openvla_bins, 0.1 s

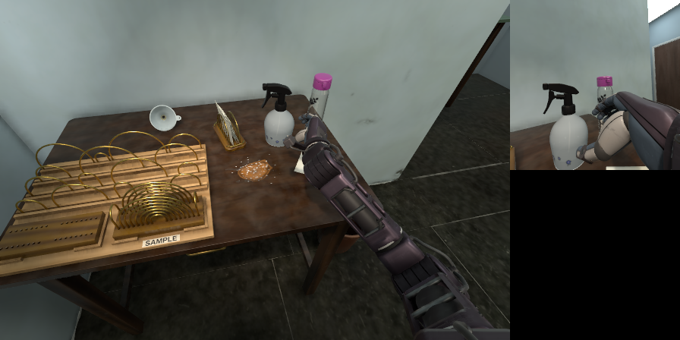R 111 -111 645, -43 -15 89, 59 -80 15, 54, tips 13 6 105, 18 73 106, 4 73 105, -11 74 103, -23 75 91. Base. Head -12 46. Camera 1245, 0 -70 -72

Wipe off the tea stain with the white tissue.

131 130 129 123 128 114 173 128 128 128 128 128 128 128 128 128 128 128 128 128 128 128 128 128 128 128 128
